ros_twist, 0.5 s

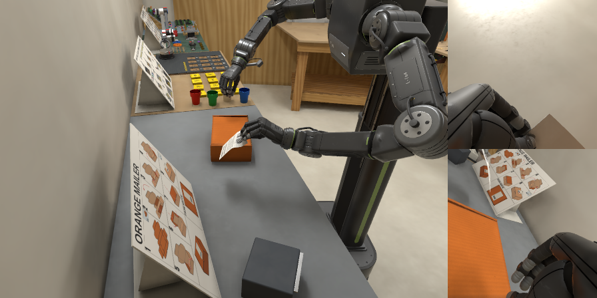R 484 -120 965, 12 17 -98, 57 79 21, 10, tips 13 28 104, 18 50 105, 3 50 105, -10 51 102, -23 53 92. L 452 241 993, 86 -19 -47, -46 10 -88, 0, tips 13 -35 103, 17 -43 105, 4 -43 104, -10 -37 101, -23 -40 92. Base. Camera 518 1003 1463, 0 -82 -57, -100 1 -1

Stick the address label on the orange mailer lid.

right_twist: {linear: {x: 0.000, y: -0.001, z: 0.000}, angular: {x: 0.00, y: 0.00, z: 0.00}}
right_gripper: {position: 0.010}
right_thumb: {thumb_x: 0.000, thumb_y: 0.000, thumb_z: 0.000}
right_index: {index_x: 0.000, index_y: 0.000, index_z: 0.000}
right_middle: {middle_x: 0.000, middle_y: 0.000, middle_z: 0.000}
right_ring: {ring_x: 0.000, ring_y: 0.000, ring_z: 0.000}
right_little: {little_x: 0.000, little_y: 0.000, little_z: 0.000}
left_twist: {linear: {x: 0.013, y: -0.209, z: -0.006}, angular: {x: 0.00, y: 0.00, z: 0.16}}
left_gripper: {position: 0.000}
left_thumb: {thumb_x: 0.000, thumb_y: 0.000, thumb_z: 0.000}
left_index: {index_x: 0.000, index_y: 0.000, index_z: 0.000}
left_middle: {middle_x: 0.000, middle_y: 0.000, middle_z: 0.000}
left_ring: {ring_x: 0.000, ring_y: 0.000, ring_z: 0.000}
left_little: {little_x: 0.000, little_y: 0.000, little_z: 0.000}
cmd_vel: {linear: {x: 0.000, y: 0.000}, angular: {z: 0.000}}
